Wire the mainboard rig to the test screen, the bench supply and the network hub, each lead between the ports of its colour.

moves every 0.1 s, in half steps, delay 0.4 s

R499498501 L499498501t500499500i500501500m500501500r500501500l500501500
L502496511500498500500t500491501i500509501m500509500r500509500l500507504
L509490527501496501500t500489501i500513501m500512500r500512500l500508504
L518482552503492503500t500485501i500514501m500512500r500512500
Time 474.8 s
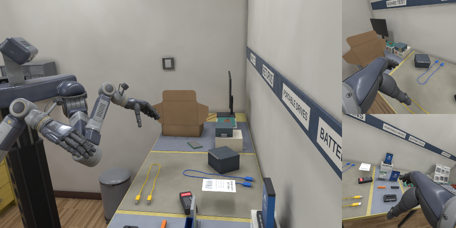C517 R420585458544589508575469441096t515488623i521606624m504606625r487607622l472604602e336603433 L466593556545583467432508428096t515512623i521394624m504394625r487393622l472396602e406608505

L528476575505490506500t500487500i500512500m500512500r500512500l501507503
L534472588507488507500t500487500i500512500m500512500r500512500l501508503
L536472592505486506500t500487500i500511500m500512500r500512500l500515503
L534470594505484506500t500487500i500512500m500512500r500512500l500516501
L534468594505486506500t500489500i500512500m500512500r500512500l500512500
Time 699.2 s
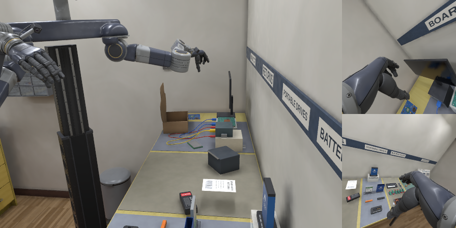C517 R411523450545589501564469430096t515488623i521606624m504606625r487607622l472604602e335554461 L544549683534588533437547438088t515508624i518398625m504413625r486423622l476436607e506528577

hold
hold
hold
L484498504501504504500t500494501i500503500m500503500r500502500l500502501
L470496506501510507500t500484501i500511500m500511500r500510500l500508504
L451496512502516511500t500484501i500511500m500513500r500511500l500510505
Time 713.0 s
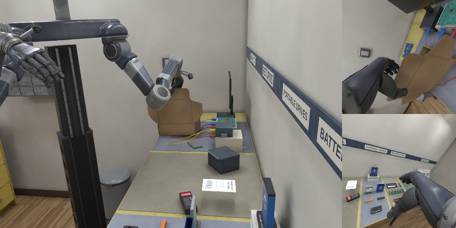C517 R411523450545589501564469430096t515488623i521606624m504606625r487607622l472604602e335554462 L497582656462590521454501411055t515489625i521419626m504419625r487418622l472416610e479566557

L491440454e508474471
L489454456e501480469
L490468468
L494482484
L499494496
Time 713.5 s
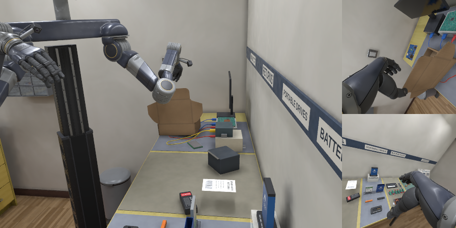C517 R411523450545589501564469430096t515488623i521606624m504606625r487607622l472604602e335554462 L496562648462590521454502411055t515489625i521419626m504419625r487418622l472416610e486557554

hold
hold
L497500503
hold
hold
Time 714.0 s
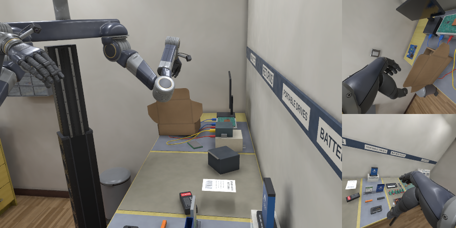C517 R410523450545589501564469430096t515488623i521606624m504606625r487607622l472604602e335554462 L495557643462590521454501411055t515489625i521419626m504419625r487418622l472416610e486555551

hold
hold
hold
hold
hold
hold
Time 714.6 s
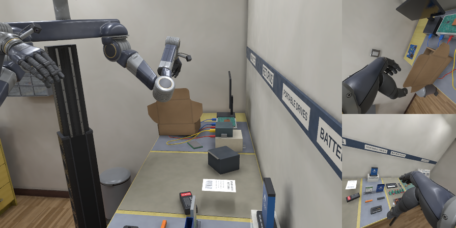C517 R410523449545589501564469430096t515488623i521606624m504606625r487607622l472604602e335554462 L495557644462590521454501411055t515489625i521419626m504419625r487418622l472416610e486555551

hold
hold
hold
hold
hold
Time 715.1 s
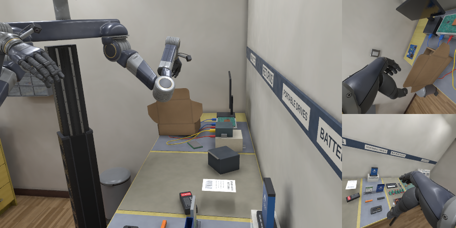C517 R411523450545589501564469430096t515488623i521606624m504606625r487607622l472604602e335554462 L495557644462590521454501411055t515489625i521419626m504419625r487418622l472416610e486555551

done
